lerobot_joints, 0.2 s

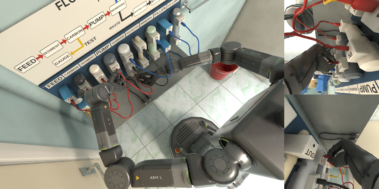R joints 59 13 -78 79 -132 31 29, 568 136 139, 68 73 6, -12 19 -97, 4, tips 13 36 124, 25 55 126, 4 57 126, -10 43 56, -22 42 51. L joints 71 56 -58 86 -76 69 -18, 574 241 303, 64 -75 -17, 29 2 96, 4, tips 12 -37 124, 22 -53 126, 4 -58 127, -10 -43 56, -22 -42 51. Torso joints 379. Base. Camera 151 337 972, 35 -16 -92, -64 -76 -11
{"right_j1.pos": 58.5, "right_j2.pos": 13.4, "right_j3.pos": -78.0, "right_j4.pos": 79.1, "right_j5.pos": -131.7, "right_j6.pos": 30.9, "right_j7.pos": 28.6, "right_grip.pos": 4, "right_thumb_x.pos": 12.9, "right_thumb_y.pos": 36.4, "right_thumb_z.pos": 124.3, "right_index_x.pos": 24.8, "right_index_y.pos": 54.6, "right_index_z.pos": 126.1, "right_middle_x.pos": 4.0, "right_middle_y.pos": 56.6, "right_middle_z.pos": 125.7, "right_ring_x.pos": -9.8, "right_ring_y.pos": 42.8, "right_ring_z.pos": 56.0, "right_little_x.pos": -22.1, "right_little_y.pos": 42.0, "right_little_z.pos": 50.8, "left_j1.pos": 71.1, "left_j2.pos": 56.3, "left_j3.pos": -58.1, "left_j4.pos": 86.3, "left_j5.pos": -75.8, "left_j6.pos": 68.8, "left_j7.pos": -18.2, "left_grip.pos": 4, "left_thumb_x.pos": 11.9, "left_thumb_y.pos": -37.1, "left_thumb_z.pos": 124.1, "left_index_x.pos": 22.5, "left_index_y.pos": -52.6, "left_index_z.pos": 125.8, "left_middle_x.pos": 4.5, "left_middle_y.pos": -58.5, "left_middle_z.pos": 126.6, "left_ring_x.pos": -9.8, "left_ring_y.pos": -42.7, "left_ring_z.pos": 55.7, "left_little_x.pos": -21.9, "left_little_y.pos": -41.7, "left_little_z.pos": 50.8, "t1.pos": 378.5, "forward.pos": 0.0, "left.pos": 0.0, "turn_left.pos": 0.0}

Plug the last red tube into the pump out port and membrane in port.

{"right_j1.pos": 58.4, "right_j2.pos": 13.4, "right_j3.pos": -77.8, "right_j4.pos": 79.1, "right_j5.pos": -132.4, "right_j6.pos": 31.0, "right_j7.pos": 28.9, "right_grip.pos": 0, "right_thumb_x.pos": 21.9, "right_thumb_y.pos": 83.4, "right_thumb_z.pos": 95.3, "right_index_x.pos": 17.8, "right_index_y.pos": 29.6, "right_index_z.pos": 113.1, "right_middle_x.pos": 5.0, "right_middle_y.pos": 32.6, "right_middle_z.pos": 110.7, "right_ring_x.pos": -9.9, "right_ring_y.pos": 42.3, "right_ring_z.pos": 56.3, "right_little_x.pos": -21.6, "right_little_y.pos": 41.3, "right_little_z.pos": 51.0, "left_j1.pos": 71.2, "left_j2.pos": 56.0, "left_j3.pos": -58.0, "left_j4.pos": 86.2, "left_j5.pos": -76.0, "left_j6.pos": 68.4, "left_j7.pos": -18.1, "left_grip.pos": 0, "left_thumb_x.pos": 21.8, "left_thumb_y.pos": -83.0, "left_thumb_z.pos": 95.1, "left_index_x.pos": 17.5, "left_index_y.pos": -26.6, "left_index_z.pos": 111.8, "left_middle_x.pos": 4.5, "left_middle_y.pos": -31.5, "left_middle_z.pos": 110.6, "left_ring_x.pos": -9.8, "left_ring_y.pos": -42.1, "left_ring_z.pos": 56.2, "left_little_x.pos": -21.3, "left_little_y.pos": -40.9, "left_little_z.pos": 51.4, "t1.pos": 378.6, "forward.pos": 0.0, "left.pos": 0.0, "turn_left.pos": 0.0}
